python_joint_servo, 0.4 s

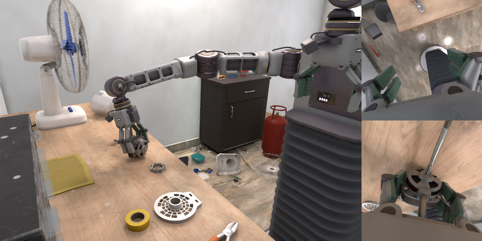R joints 91 39 -104 43 -63 90 62, 701 -401 52, -16 27 -95, -87 -50 1, 79. L joints 120 47 -90 113 -62 101 -110, 439 134 322, -1 0 -100, 0 -100 0, 112. Torso joints 335. Camera 1003 439 490, -48 -80 -36, -86 51 0
right.servo_j([1.597, 0.676, -1.821, 0.747, -1.103, 1.576, 1.083])
right.gripper.move(0.079)
left.servo_j([2.097, 0.815, -1.571, 1.981, -1.081, 1.771, -1.925])
left.gripper.move(0.112)
torso.move(0.335)

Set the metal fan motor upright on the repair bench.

right.servo_j([1.749, 0.725, -1.906, 1.081, -1.327, 1.444, 1.298])
right.gripper.move(0.066)
left.servo_j([2.097, 0.820, -1.570, 1.987, -1.081, 1.771, -1.924])
